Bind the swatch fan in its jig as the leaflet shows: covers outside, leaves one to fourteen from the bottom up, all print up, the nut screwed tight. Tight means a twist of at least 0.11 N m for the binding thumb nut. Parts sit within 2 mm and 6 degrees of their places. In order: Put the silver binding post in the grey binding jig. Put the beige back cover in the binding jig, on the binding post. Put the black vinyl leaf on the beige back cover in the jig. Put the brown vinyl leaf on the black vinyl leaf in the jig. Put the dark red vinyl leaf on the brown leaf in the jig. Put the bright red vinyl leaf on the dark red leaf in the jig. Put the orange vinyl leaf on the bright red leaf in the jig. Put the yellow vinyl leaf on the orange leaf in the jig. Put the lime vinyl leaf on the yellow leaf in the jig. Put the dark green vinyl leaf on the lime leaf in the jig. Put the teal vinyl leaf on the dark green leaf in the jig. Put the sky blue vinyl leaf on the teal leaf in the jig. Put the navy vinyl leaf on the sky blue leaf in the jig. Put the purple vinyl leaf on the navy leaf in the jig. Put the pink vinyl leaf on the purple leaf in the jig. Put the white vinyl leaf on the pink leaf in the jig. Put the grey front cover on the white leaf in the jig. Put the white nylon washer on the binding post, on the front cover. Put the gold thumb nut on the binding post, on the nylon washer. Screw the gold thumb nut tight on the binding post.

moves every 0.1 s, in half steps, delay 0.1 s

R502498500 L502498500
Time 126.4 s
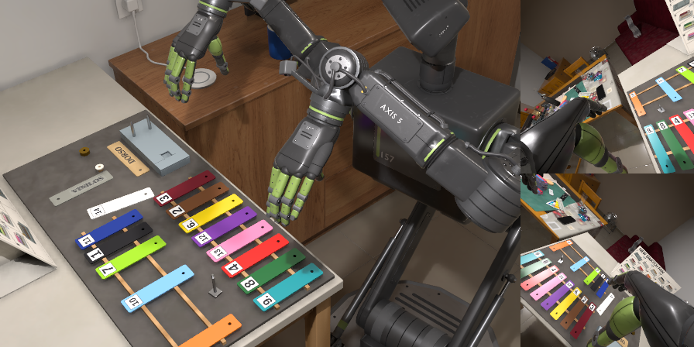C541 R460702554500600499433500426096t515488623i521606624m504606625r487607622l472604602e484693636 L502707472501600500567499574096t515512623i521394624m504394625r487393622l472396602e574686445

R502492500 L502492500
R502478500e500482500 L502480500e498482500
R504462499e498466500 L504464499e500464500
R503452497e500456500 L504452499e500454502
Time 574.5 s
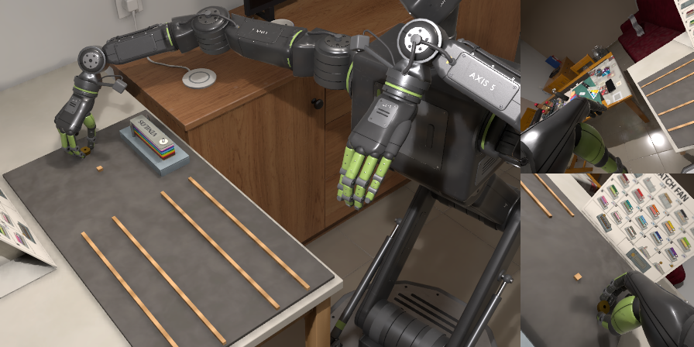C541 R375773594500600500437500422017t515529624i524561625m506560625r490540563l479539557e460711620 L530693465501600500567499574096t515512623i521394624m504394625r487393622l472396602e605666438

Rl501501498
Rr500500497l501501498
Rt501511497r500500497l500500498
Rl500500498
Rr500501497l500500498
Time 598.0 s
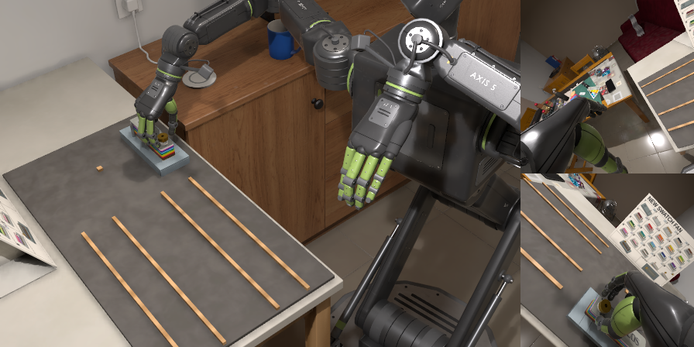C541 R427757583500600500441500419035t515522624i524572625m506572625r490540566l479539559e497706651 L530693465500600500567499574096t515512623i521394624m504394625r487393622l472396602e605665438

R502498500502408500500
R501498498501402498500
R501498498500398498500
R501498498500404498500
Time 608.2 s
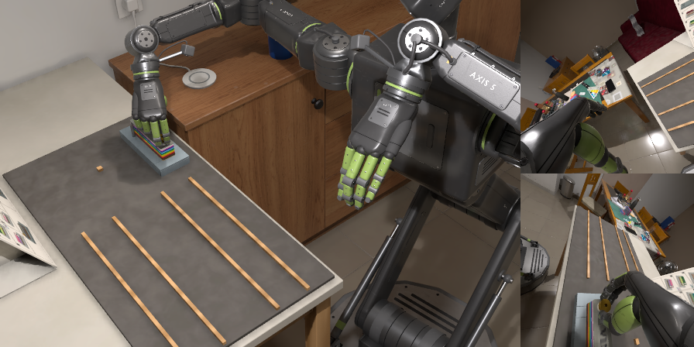C541 R427757583500600501494501400015t514532623i524562625m506562625r490541557l478541552e487706647 L530693465500600500567499574096t515512623i521394624m504394625r487393622l472396602e605666438

R502498500500592502500t503516495m500493497r499501499
R502498500500586500500t503515495i498493497r500502499
R500500498499578502500t503514496i499494498
R500498498500574502500t503515495e519466503
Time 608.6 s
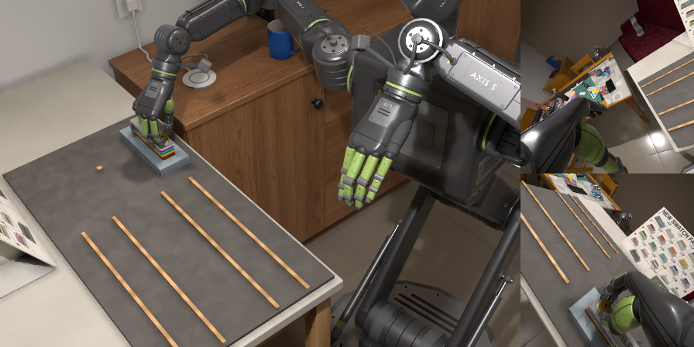C541 R427757583500600500435501424016t514531624i524562625m506562624r490543556l478542551e497698651 L530693465501600500567499574096t515512623i521394624m504394625r487393622l472396602e605666438

R501498498500572500500t503517494i498492497
R501500498500572500500m500492497e495494497
R500498498500572502500t503518494i498491497
R500498498500580502500t503519493i498490497
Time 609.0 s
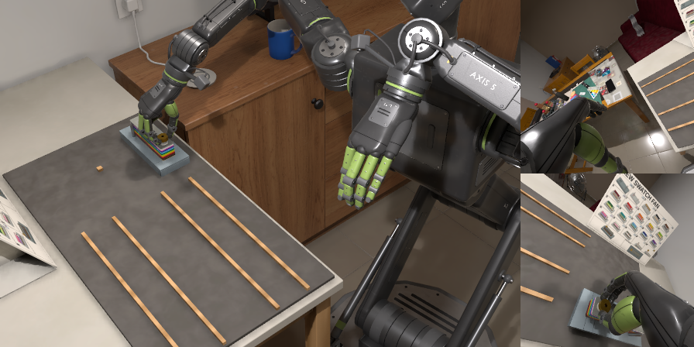C541 R427757583501600500408501462015t515532623i524562625m506562625r490543556l478542551e498696650 L530693465500600500567499574096t515512623i521394624m504394625r487393622l472396602e605666438

R500498498500590502500t503520493m500491496e447522478
R500498498500594502500
R500498498500586502500t503519493
R500498498502568500500
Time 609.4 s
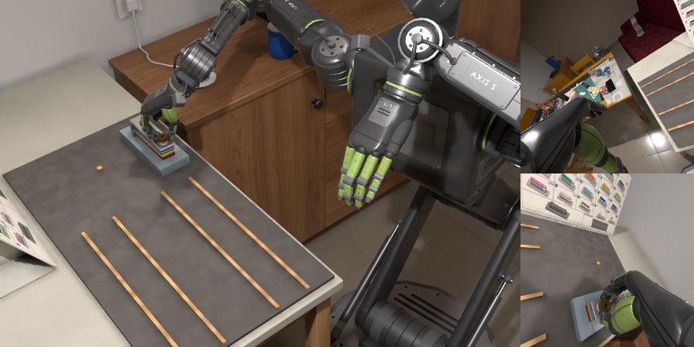C541 R427757583500600499405500532015t515532623i524562625m505562624r490543556l478542551e484700644 L530693465500600500567499574096t515512623i521394624m504394625r487393622l472396602e605665438

R500498498502546500500
R500498500502526500500
hold
hold
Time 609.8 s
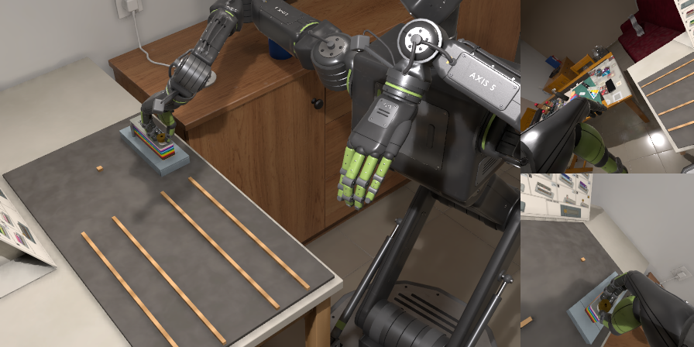C541 R427757583500600500415500553015t515532623i524563625m505562625r490543556l478542551e478703640 L530693465500600500567499574096t515512623i521394624m504394625r487393622l472396602e605665438

R502498500500502500500t502514496i499492498m500494498
Rt501505499i500497499m500498499
Rt500499500i500501500m500501500
Rt500497500i500504500m500503500
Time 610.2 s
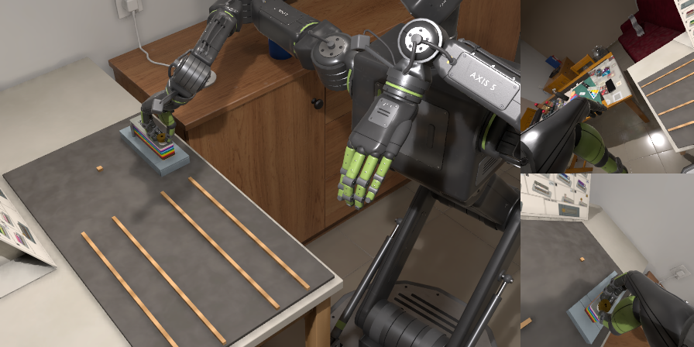C541 R427757583500600500416500554017t514531624i524563625m505563625r490543556l478542551e478703640 L530693465500600500567499574096t515512623i521394624m504394625r487393622l472396602e605665438

Rt500496500i500506500m500505500
Rt501492500i499508500m500509500r500498504l501498502
Rt501492500i500506500m501507500r500499504l500498505
Rt501495500r500498507l500499504
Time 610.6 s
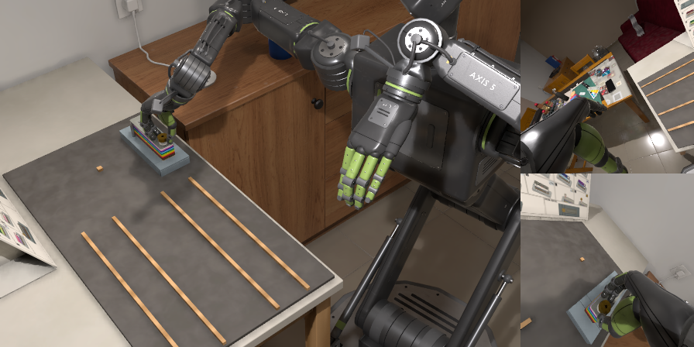C541 R427757583500600500416500553033t515523624i524571625m505571625r490541559l479540553e478703640 L530693465501600500567499574096t515512623i521394624m504394625r487393622l472396602e605665438

Rl500499503
Rr500500504l500500502
R502496500500498500500t500500501r500500502
R502498500500488500500r500500502l501500502
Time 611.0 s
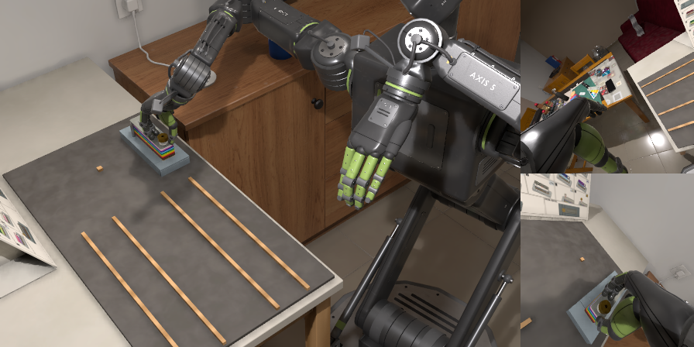C541 R427757583500600500415500553036t515521624i524572625m506572625r490541564l478540557e478703640 L530693465500600500567499574096t515512623i521394624m504394625r487393622l472396602e605665438

R502498500500476500500l501500502
R502498501500454498500r500500502
R502498500500434498500l500500502
R504498499500418500500e567478539
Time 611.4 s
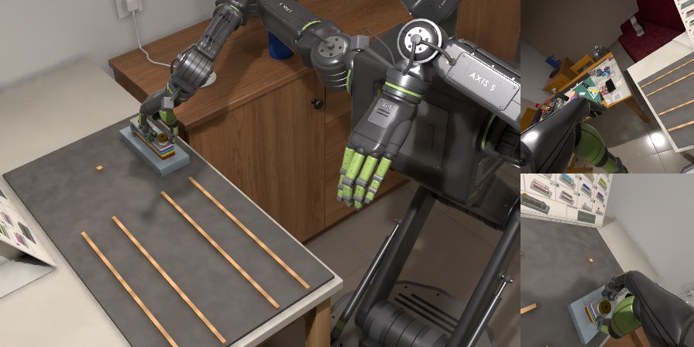C541 R427758583501600500403501523036t515521625i524572625m506572625r490541566l479539559e486699645 L530693465501600500567499574096t515512623i521394624m504394625r487393622l472396602e605665438

R504498501500408500500
R502498501498412499500
R502498500498420499500
R502498500498426500500
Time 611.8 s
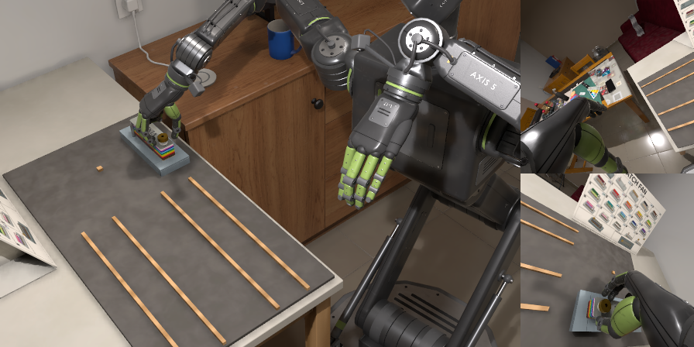C541 R427758583502600500406502467036t515521625i524572625m506572625r490541566l479539560e496696649 L530693465500600500567499574096t515512623i521394624m504394625r487393622l472396602e605665438

R500498500498430500500
R500498498498432500500
R500498498500428500500
R502498500500422500500
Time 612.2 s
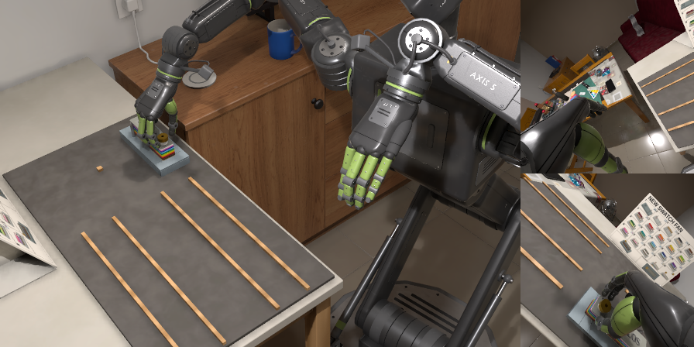C541 R427758583501600500436501424036t515521625i524572625m506572625r490541566l479539560e498696650 L530693465500600500567499574096t515512623i521394624m504394625r487393622l472396602e605665438

R501498498500416498500
R501498498500410498500
R501498498500404500500
R501498498500412500500
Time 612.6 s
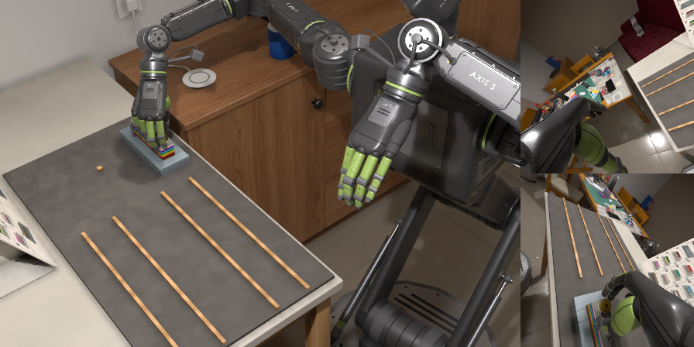C541 R427757583500600500504500400036t515521625i524572625m506572625r490541566l479539560e486705645 L530693465500600500567499574096t515512623i521394624m504394625r487393622l472396602e605665438

R501498498502424500500
R502498500502446500500
R502498500500466500500
R502498500500484500500
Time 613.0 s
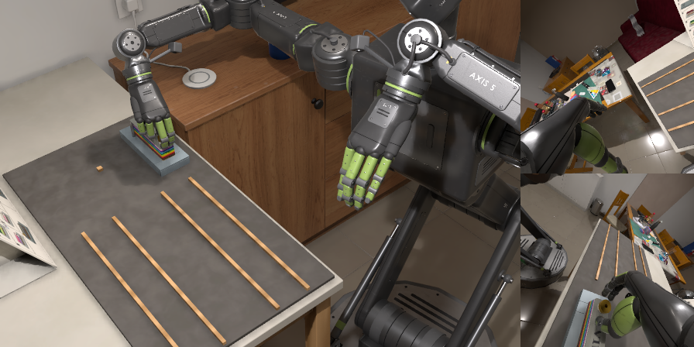C541 R427757583500600500545500411036t515521625i524572625m506572625r490541566l479539560e477707639 L530693465500600500567499574096t515512623i521394624m504394625r487393622l472396602e605666438

hold
R502498500502500500500
hold
hold
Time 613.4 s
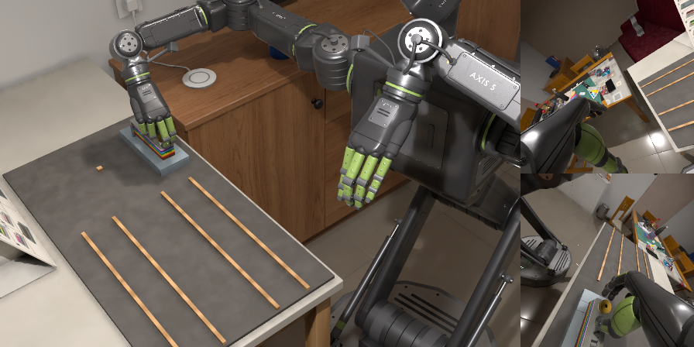C541 R427757583500600500547500412036t515521625i524572625m506572625r490541566l479539560e476707638 L530693465500600500567499574096t515512623i521394624m504394625r487393622l472396602e605665438

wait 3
Rt500511500i500489501m500489501
Rt500509499i499497500m500497500r500500499l500500499
Rt500504500i500497500m500497500r500499500l500499500
Rt500502499i500497499m500498499
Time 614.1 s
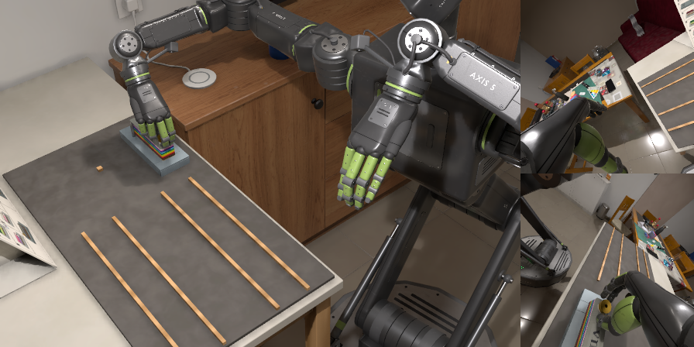C541 R427757583500600500547500412023t515529624i524566626m506566625r490541566l478539559e476707638 L530693465500600500567499574096t515512623i521394624m504394625r487393622l472396602e605665438

Rt501514496i499489498m500491498r500500498l501500499
Rt503526491i498484496m499486495r500500497l501500497
Rt503528489i498486495m499487495
Rt502525490i498488496r500500497l501500497
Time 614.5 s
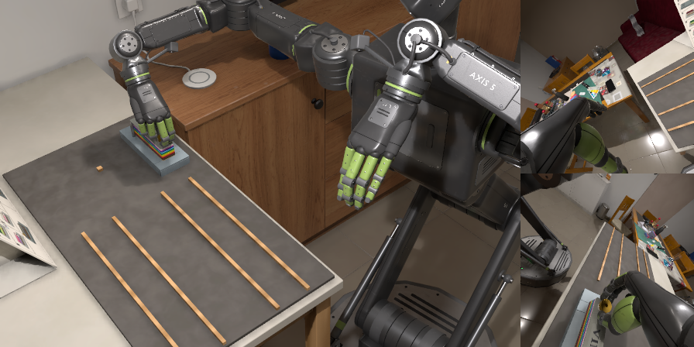C541 R427757583500600500547500412016t516531624i524562625m506563625r490540564l479539558e476707638 L530693465501600500567499574096t515512623i521394624m504394625r487393622l472396602e605665438

Rt502524491i498488496r500500497
Rt502523492m500489496l501501497
R502496500500506500500t501521492i498489496m500490496r500500497
R502498500500516500500t501519493i498490497l500500498
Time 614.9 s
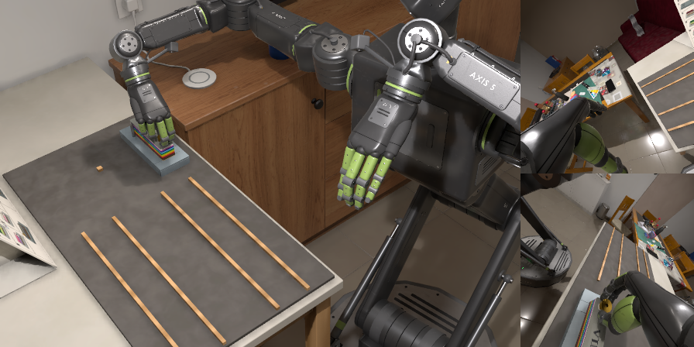C541 R427757583500600500546500411015t516532624i524561625m506563625r490540561l480539555e476707639 L530693465500600500567499574096t515512623i521394624m504394625r487393622l472396602e605666438

R502498500500534502500t501518494i499491497m500491496r500501497l500500498
R502498500500556502500t502516495i499492498m500492497
R502498500500574502500i499493498l500501499e555494540
R502498500500588502500t502515495m500493497r499501498l500501499
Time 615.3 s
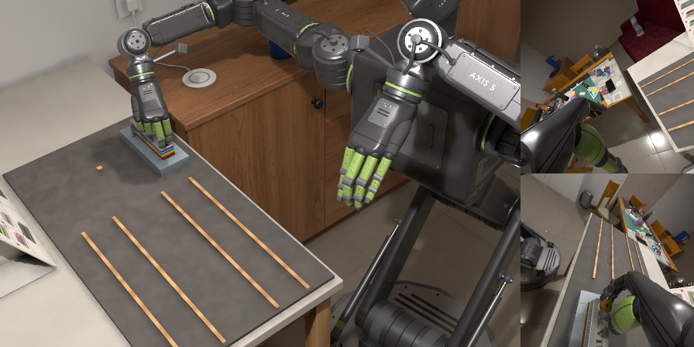C541 R427758583500600501516501401016t515531624i524561625m506563625r491541558l479540552e484706645 L530693465501600500567499574096t515512623i521394624m504394625r487393622l472396602e605665438

R502498500499592502500t502514495i499494498
R502498500499590502500t502514496r499501499l500501499
R502498500500584502500r500502499
R500498500500576502500t502516495i498493498m499492497l500501499
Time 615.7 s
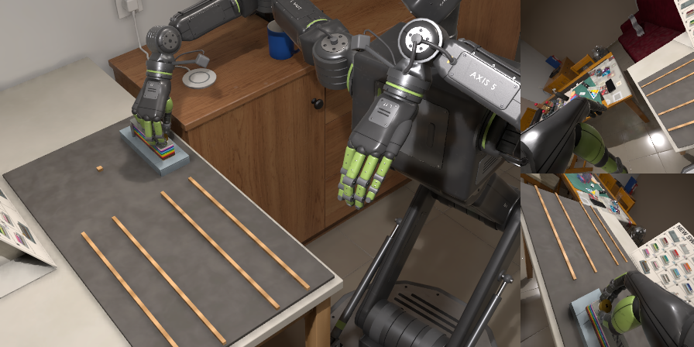C541 R427758583500600501451501413016t515531624i524561625m507563625r490541556l479541551e496698650 L530693465500600500567499574096t515512623i521394624m504394625r487393622l472396602e605665438

R500498500499568502500t502517495
R501498498500566502500
R501498498500570500500e494490493
R500498500500574500500t502516495
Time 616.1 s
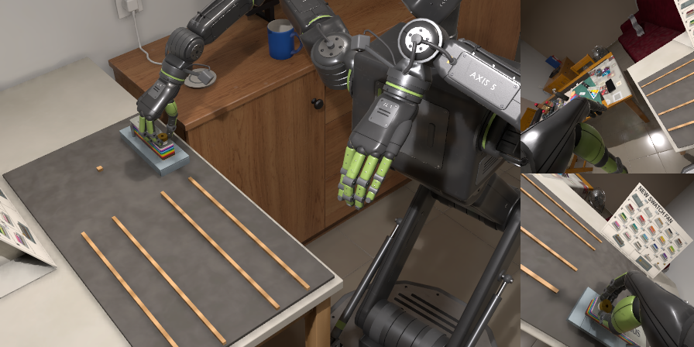C541 R427758583500600501418500443016t515532624i523561625m506564625r490543556l478542551e498692650 L530693465500600500567499574096t515512623i521394624m504394625r487393622l472396602e605665438

R500498500500580502500
R500498498500590502500
R500496498500592502500t502514496
R500496498500584502500
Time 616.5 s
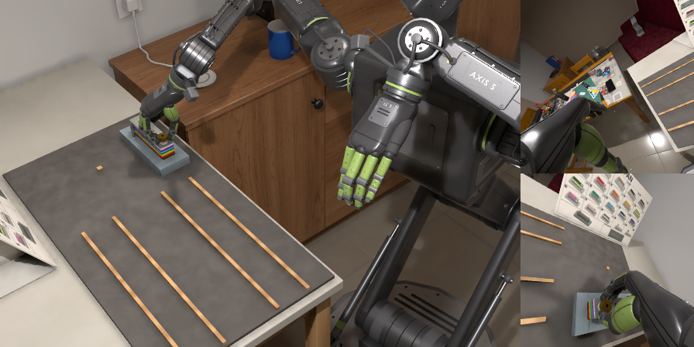C541 R427758583501600500400501509016t515532624i523562625m506564625r490543556l478542551e488695645 L530693465500600500567499574096t515512623i521394624m504394625r487393622l472396602e605666438

R500498498500568502500
R502498500500548502500i499493498
R502496500502528500500i499494498m500493497
R502496500502512500500
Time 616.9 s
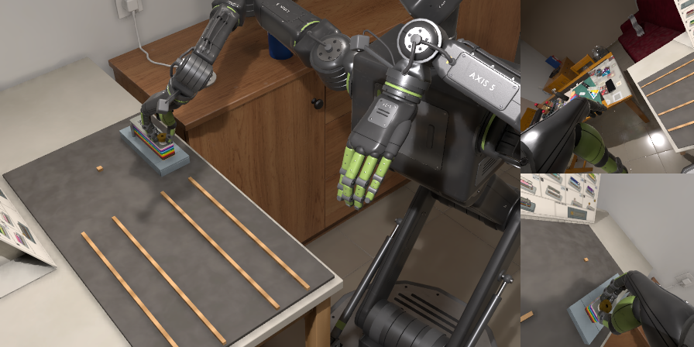C541 R427758583500600500414500551016t515531624i523561625m506563625r490543556l478542551e479701640 L530693465501600500567499574096t515512623i521394624m504394625r487393622l472396602e605666438

hold
hold
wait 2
Rt501508498i500497499m500496499
Rt500501500i500499500m500499500
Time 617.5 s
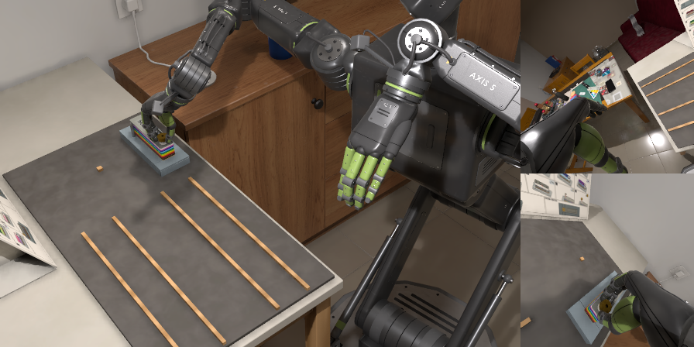C541 R427758583500600501415500553016t515531624i524561625m506564625r490543556l478542551e478701639 L530693465500600500567499574096t515512623i521394624m504394625r487393622l472396602e605666438

Rt500498500i500502500m500502500
R502498500t500496500i500504500m500504500
Rt500492500i500510500m500508500r500499502l500499501
Rt500492500r500498504l500499503
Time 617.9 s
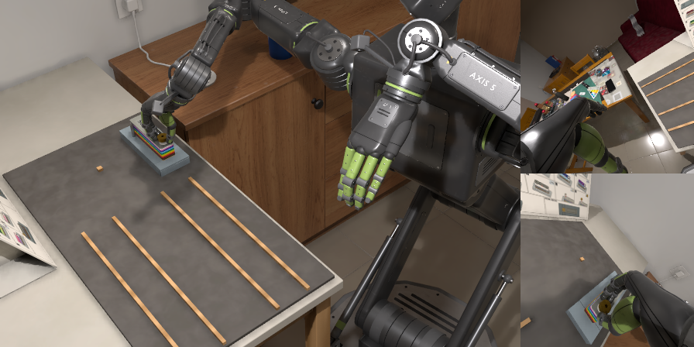C541 R427758583500600501415499553023t515528624i524564625m506566625r490543556l478542551e478701639 L530693465500600500567499574096t515512623i521394624m504394625r487393622l472396602e605666438

Rm500504500r500499503l501498506
Rt500498500r500499506
Rl500499502
Rl500500502
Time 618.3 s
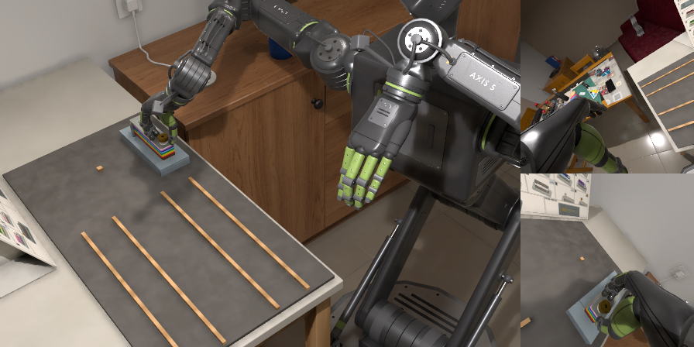C541 R427758583500600501415500553036t514521624i524572625m506572625r490541561l479539556e478701639 L530693465500600500567499574096t515512623i521394624m504394625r487393622l472396602e605666438

Rr500500502
Rr500500502
R502498500500496500500l500500502
R502498500500486500500r500500502
R502496500500470500500r500499501e528488522
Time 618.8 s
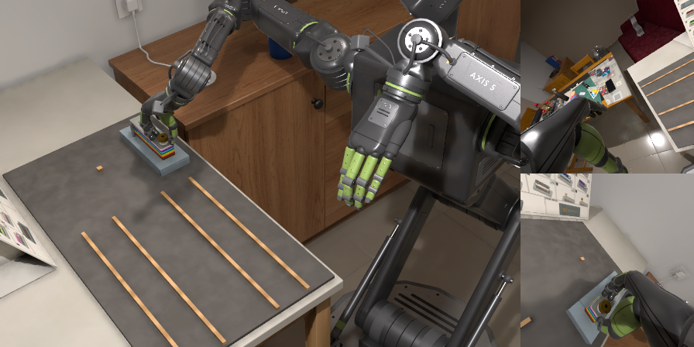C541 R427758583500600501414500551036t514521624i524572625m506572625r490541565l478539558e479700640 L530693465501600500567499574096t515512623i521394624m504394625r487393622l472396602e605666438

R502496500500450498500l501500501
R502496500500434498500
R504498501500420500500
R504500501500414498500e563474529
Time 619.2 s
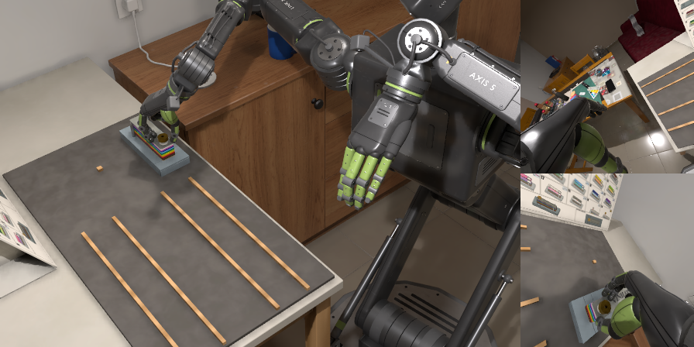C541 R427758583501600501401501513036t514521624i524572625m506572625r490540566l479539559e490694646 L530693465501600500567499574096t515512623i521394624m504394625r487393622l472396602e605666438

R502498501500416498500
R502498500498420499500e535466508
R502498500498426499500
R500496498498432500500
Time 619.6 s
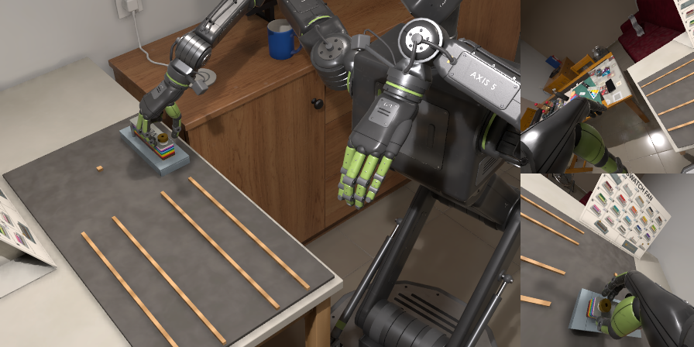C541 R427758583501600501412501453036t514521624i524572625m506572625r490540566l479539559e498689649 L530693465500600500567499574096t515512623i521394624m504394625r487393622l472396602e605665438

R498496500498434500500
R500498500500432500500
R501498498500428500500
R501498496500420498500
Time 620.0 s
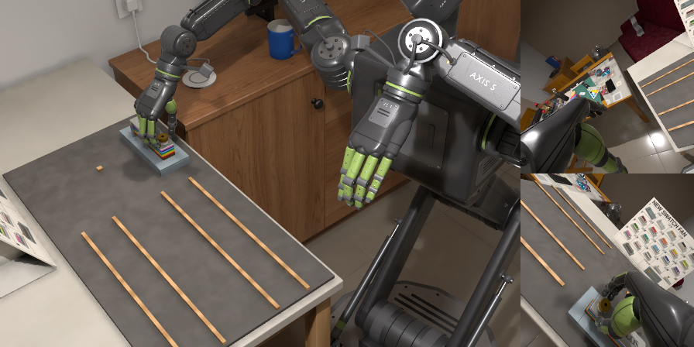C541 R427757584500600501446501416036t514521624i524572625m506572625r490540566l479539559e495696649 L530693465500600500567499574096t515512623i521394624m504394625r487393622l472396602e605666438

R501498498500412498500
R501498498500408498500
R500498498500410500500
R500498498500416500500
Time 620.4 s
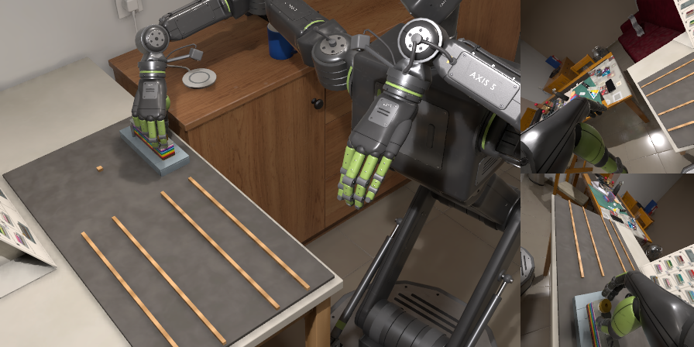C541 R427757583500600500508500400036t514521624i524572625m506572625r490540566l479539559e483704644 L530693465500600500567499574096t515512623i521394624m504394625r487393622l472396602e605666438

R502498500501428498500
R502498500501446498500
R502498500502466500500
R502498500500482502500
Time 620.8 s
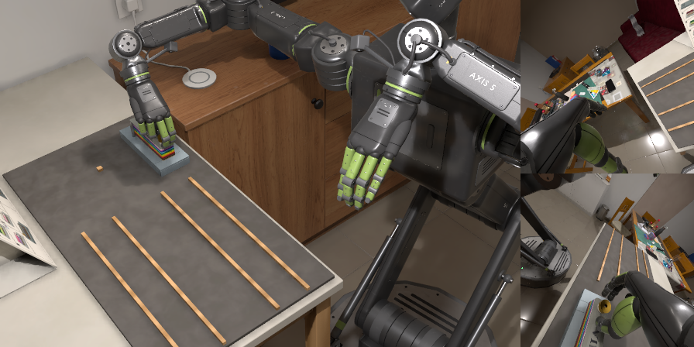C541 R427757583500600499553499415036t514521624i524572625m506572625r490540566l479539559e474707637 L530693465500600500567499574096t515512623i521394624m504394625r487393622l472396602e605666438

hold
R502498501
hold
hold
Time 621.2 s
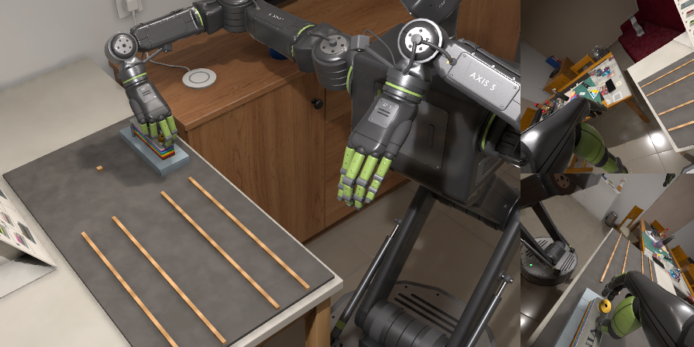C541 R427757583499600499557500418036t514521624i524572625m506572625r490540566l479539559e474707636 L530693465500600500567499574096t515512623i521394624m504394625r487393622l472396602e605666438

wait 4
Rt501511500i500489500m500489500
Rt501508499i499496499m500496499
Rt500504500i500496500m500496500
Rt500504500i500495500m500496500
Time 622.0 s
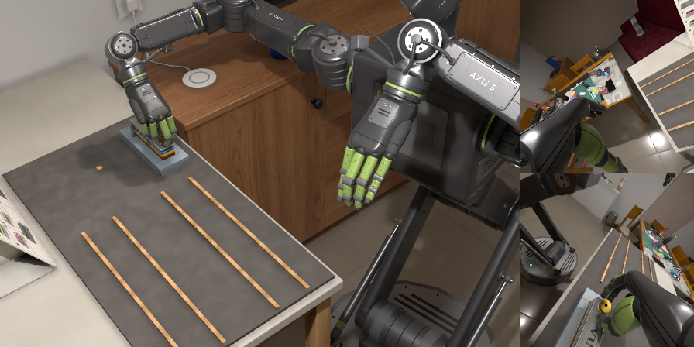C541 R427757583500600500557500418022t515528624i524566625m506565625r490540566l479539559e474707637 L530693465500600500567499574096t515512623i521394624m504394625r487393622l472396602e605666438

Rt500502500i500497500m500496500
Rt500504500i500495500m500496500
Rt501508498i499496499m500496499
Rt502519494i499490497m499491496r500500497l500500498
Rt502525490i498487495m499488494
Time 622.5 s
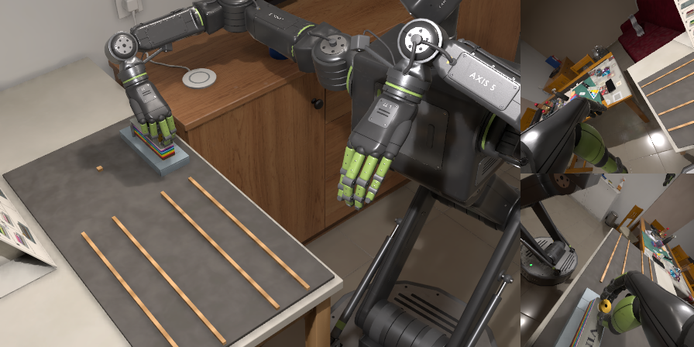C541 R427757583500600500557500418019t515530625i524563626m507563626r490540566l479539559e474707637 L530693465500600500567499574096t515512623i521394624m504394625r487393622l472396602e605666438

Rt502520492i498489496m499490495r500500497l501500497
R502496500500506500500t502519493m500490496r500500497
R504496499500516500500t502518495r500500497l501500498
R504496499500536500500r500500497l500500498
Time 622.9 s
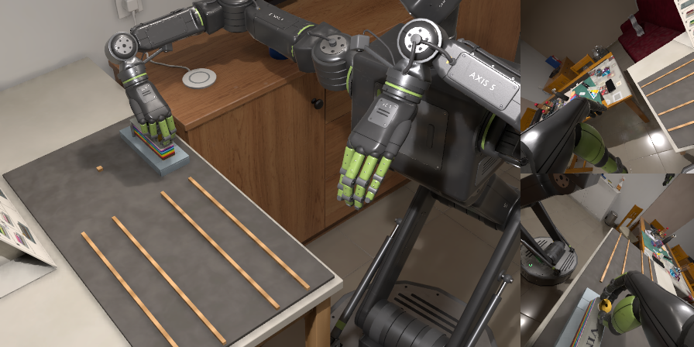C541 R427757583500600500555500416016t515531624i524563625m506562625r490540562l479539556e475707637 L530693465501600500567499574096t515512623i521394624m504394625r487393622l472396602e605666438

R502496500500556500500m500491497r500500497l500500498e539490531
R502498500500576500500t502517494i499491497m500492497l500500498
R502498500500590502500t502515495i499492498m500493497r500501497l500501498
R502498500500598502500t502513496i499493498m499494498l500501498e570470540
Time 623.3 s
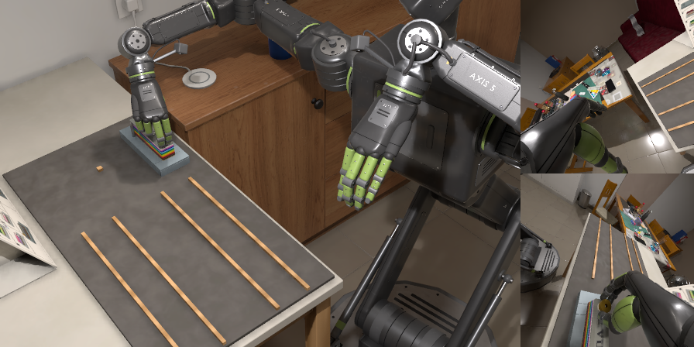C541 R427757583501600500519500402016t514531624i524562625m507562625r491540559l479540554e482705643 L530693465501600500567499574096t515512623i521394624m504394625r487393622l472396602e605666438

R502498500499598502500l500501498
R502498500499590502500t502512497r499501499
R502498500500578502500l500501499
R500498500500568500500r499502499e520448497
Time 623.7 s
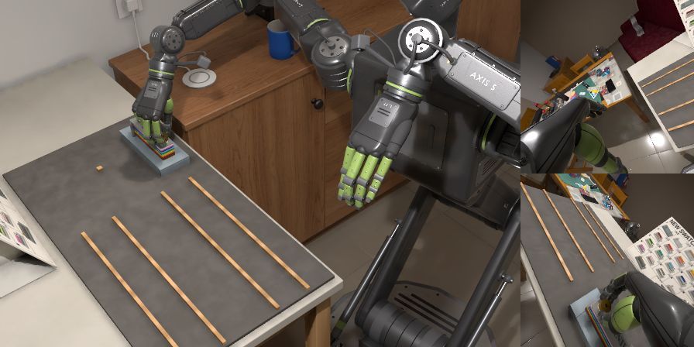C541 R427757583500600500445500417016t515531624i524563625m506563625r490541557l479541552e497693649 L530693465500600500567499574096t515512623i521394624m504394625r487393622l472396602e605666439

R500498500498564500500
R502498500498562500500t502511497i498493498m500494498e504466491
R503498497500560500500i498494498m500495498e497492497
R501498498500562502500r500501500
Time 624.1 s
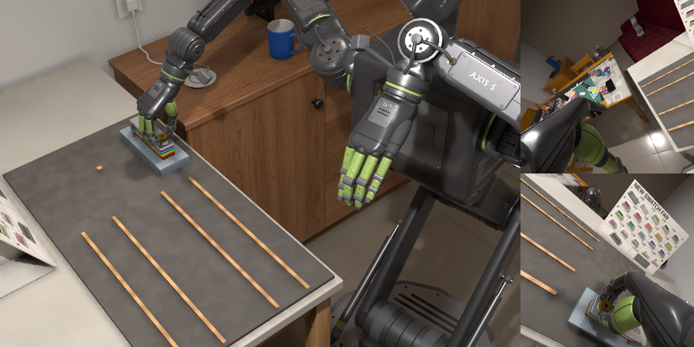C541 R427757583501600499415500447017t515531624i524563625m506562625r490542556l478542551e498686648 L530693465501600500567499574096t515512623i521394624m504394625r487393622l472396602e605665438

R500498498500572502500
R500498498500584500500
R498496499500584502500
R500496498500580502500
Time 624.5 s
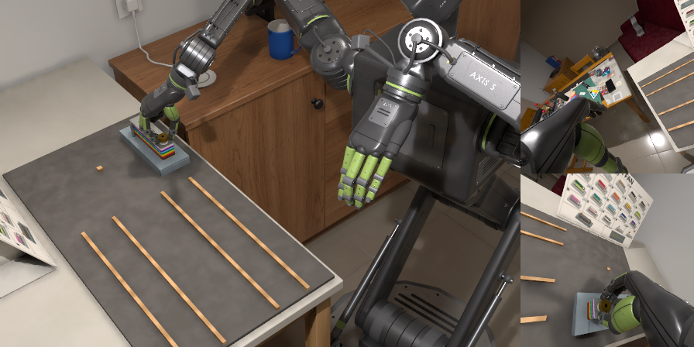C541 R427758583500600499400500505017t515531624i524563625m506562625r490543556l478542551e489690645 L530693465500600500567499574096t515512623i521394624m504394625r487393622l472396602e605665438

R500496498500564500500
R500498500500544500500
R502498500500524500500
R502496500500510500500
